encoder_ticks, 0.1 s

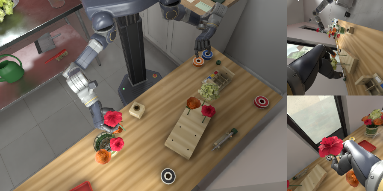R joints 54 86 -45 69 73 -71 63, 660 -341 1211, 44 68 -59, 81 -58 -7, 0, tips 18 36 106, 19 52 108, 6 43 67, -10 40 60, -20 38 55. L joints 72 61 -43 114 101 -84 -62, 438 232 1109, 63 -16 -76, -6 97 -25, 48, tips 15 -4 125, 15 -90 126, 6 -44 74, -10 -41 66, -21 -39 60. Torso joints 547. Base. Camera 954 -324 1938, -45 15 -88, 42 90 -6
2658,3029,1541,2832,2877,1239,2766,0,18,36,106,19,52,108,6,43,67,-10,40,60,-20,38,55,2868,2740,1564,3340,3202,1094,1337,48,15,-4,125,15,-90,126,6,-44,74,-10,-41,66,-21,-39,60,547,0,0,2048

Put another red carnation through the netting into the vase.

2686,3048,1575,2760,2910,1211,2708,0,18,39,104,20,48,106,6,43,67,-10,40,60,-20,38,55,2867,2742,1565,3339,3202,1094,1338,48,15,-4,125,15,-90,126,6,-44,74,-10,-41,66,-21,-39,59,546,0,0,2048
